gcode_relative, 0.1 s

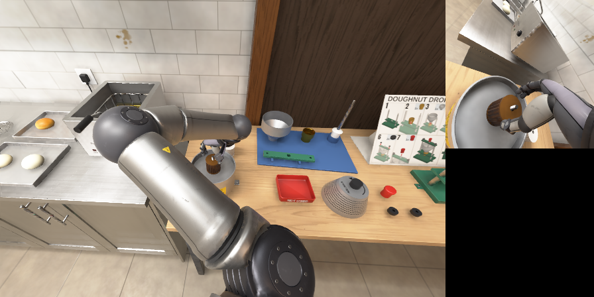R 346 -448 152, -1 0 -100, 98 -18 -1, 58, tips 13 5 104, 20 76 106, 6 75 105, -8 34 55. Base. Head -61 45. Camera 91 -73 647, 35 -62 -71, -87 -49 0

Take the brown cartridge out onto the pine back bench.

G91 G1 X-0.6 Y0.1 Z-4.2 A0.0 B0.0 C0.0 S45.9
M100 (thumb) 0.0 -1.7 0.0
M100 (index) 0.0 -4.7 0.9
M100 (middle) 0.0 1.9 0.0
